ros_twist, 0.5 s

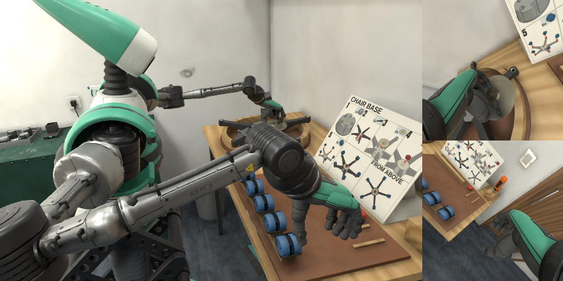R 387 -427 264, -1 0 -100, 97 26 -1, 49, tips 15 15 124, 21 79 125, 4 79 125, -13 80 122, -28 81 109. L 607 349 131, 0 0 -100, -97 -25 0, 17, tips 17 -24 107, 18 -68 108, 6 -45 63, -10 -43 56, -22 -42 51. Base. Camera 167 -798 637, 13 90 -41, 98 -18 -9

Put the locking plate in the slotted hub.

right_twist: {linear: {x: 0.000, y: 0.000, z: 0.000}, angular: {x: 0.00, y: 0.00, z: 0.00}}
right_gripper: {position: 0.050}
right_thumb: {thumb_x: 0.000, thumb_y: 0.000, thumb_z: 0.000}
right_index: {index_x: 0.000, index_y: 0.000, index_z: 0.000}
right_middle: {middle_x: 0.000, middle_y: 0.000, middle_z: 0.000}
right_ring: {ring_x: 0.000, ring_y: 0.000, ring_z: 0.000}
right_little: {little_x: 0.000, little_y: 0.000, little_z: 0.000}
left_twist: {linear: {x: 0.016, y: 0.228, z: -0.003}, angular: {x: -0.01, y: 0.00, z: 0.37}}
left_gripper: {position: 0.002}
left_thumb: {thumb_x: 0.000, thumb_y: 0.000, thumb_z: 0.000}
left_index: {index_x: 0.000, index_y: 0.000, index_z: 0.000}
left_middle: {middle_x: 0.000, middle_y: 0.000, middle_z: 0.000}
left_ring: {ring_x: 0.000, ring_y: 0.000, ring_z: 0.000}
left_little: {little_x: 0.000, little_y: 0.000, little_z: 0.000}
cmd_vel: {linear: {x: 0.000, y: 0.000}, angular: {z: 0.000}}
